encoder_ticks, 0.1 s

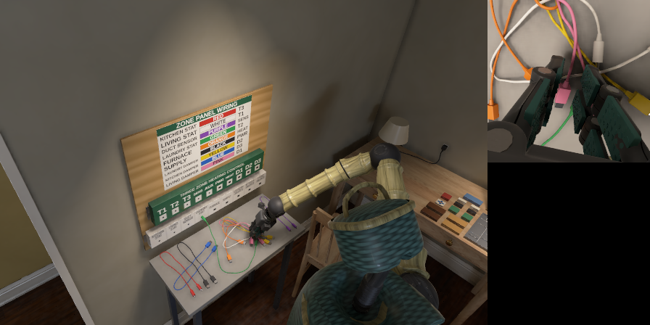R joints 111 28 46 113 -103 -33 -75, 710 -11 62, 26 29 -92, -21 -91 -35, 22. Torso joints 676. Camera -235 454 1332, 72 -29 -63, -34 -94 5
3305,2363,2571,3329,877,1673,1194,22,676

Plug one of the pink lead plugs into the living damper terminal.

3285,2396,2575,3355,722,1711,1283,22,676
